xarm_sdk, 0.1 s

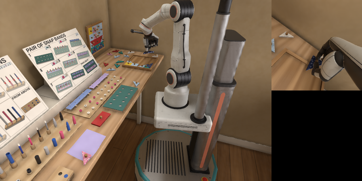R 271 -515 64, -2 -4 -100, -22 -98 5, 0, tips 24 51 155, 26 81 157, 9 62 99, -14 58 88, -30 57 80. Base. Camera 192 991 640, 10 -84 -54, -99 -12 0
arm.set_servo_cartesian([271.4, -515.1, 63.9, 177.3, 0.4, -12.6])
arm.set_gripper_position(0)
arm.move_thumb(24.2, 50.9, 154.7)
arm.move_index(25.7, 80.8, 156.7)
arm.move_middle(9.4, 62.2, 99.0)
arm.move_ring(-14.3, 58.3, 88.3)
arm.move_little(-30.4, 56.8, 79.7)
base.move(0.0, 0.0, 0.0)

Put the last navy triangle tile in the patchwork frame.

arm.set_servo_cartesian([260.3, -495.8, 64.4, 177.4, -0.1, 0.4])
arm.set_gripper_position(3)
arm.move_thumb(25.0, 52.8, 154.3)
arm.move_index(25.6, 79.5, 156.6)
arm.move_middle(9.3, 62.2, 98.8)
arm.move_ring(-14.6, 58.2, 88.5)
arm.move_little(-29.9, 56.7, 79.6)
